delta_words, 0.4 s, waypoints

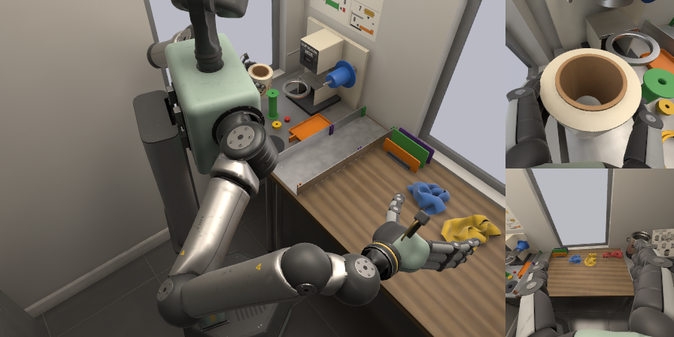R 303 643 416, 75 29 59, 62 3 -79, 126, tips 0 -75 145, 23 74 147, 0 74 147, -23 74 147. L -25 1166 1615, 80 54 28, 27 10 -96, 113, tips 0 66 147, 23 -66 148, 0 -65 147, -23 -63 147. Base. Camera 1317, -3 75 66, 100 4 0

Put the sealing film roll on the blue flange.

R near 1 tipaway 0 L right 8 up 62 near 12 tipaway 14 cw 11 tipright 1 close 17t500468503i500507502m500519502r500517502
